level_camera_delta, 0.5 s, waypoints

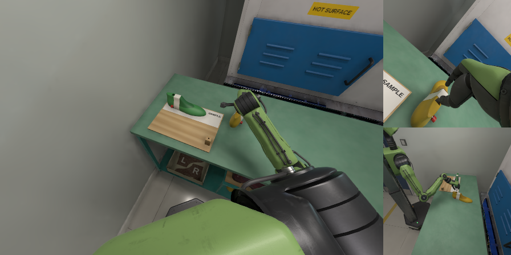R 241 519 487, 17 96 22, 27 -26 93, 15, tips 15 26 124, 16 68 125, 7 43 74, -10 40 66. Base. Camera 657, 0 83 56, 100 0 0

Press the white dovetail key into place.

R457562552475472487500t500501500i500500500m499500500r500500500 B500500500
